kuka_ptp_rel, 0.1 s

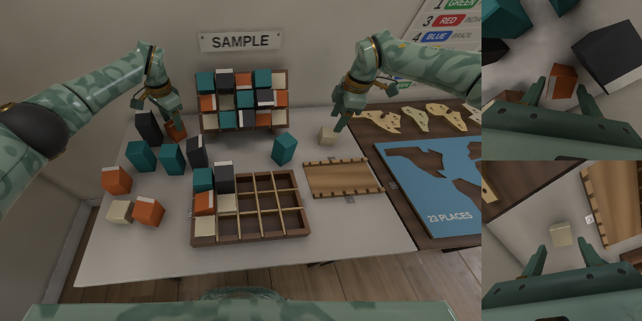R joints 99 37 -103 64 -112 92 -82, 620 -308 101, 1 0 -100, -99 16 -1, 61. L joints 84 21 -75 50 -140 105 -49, 646 225 71, 0 0 -100, 67 74 0, 61. Torso joints 265. Base. Camera 169 -1 528, 57 0 -82, -1 -100 0

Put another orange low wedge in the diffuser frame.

R: PTP_REL {A1 -0.02, A2 -0.02, A3 0.00, A4 -0.07, A5 0.02, A6 -0.01, A7 -0.05}
L: PTP_REL {A1 -0.07, A2 -0.15, A3 -0.01, A4 -0.33, A5 0.04, A6 -0.19, A7 -0.07}
